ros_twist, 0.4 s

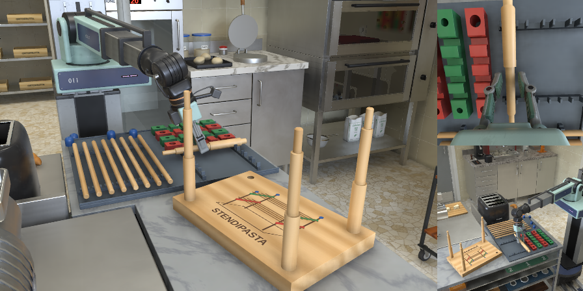R 704 208 38, 0 34 -94, 100 -1 0, 31. Base. Camera 1680 -160 437, -86 37 -36, 40 92 0

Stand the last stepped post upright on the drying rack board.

twist: {linear: {x: 0.000, y: 0.000, z: -0.002}, angular: {x: 0.00, y: 0.00, z: 0.00}}
gripper: {position: 0.031}
cmd_vel: {linear: {x: 0.000, y: 0.000}, angular: {z: 0.000}}
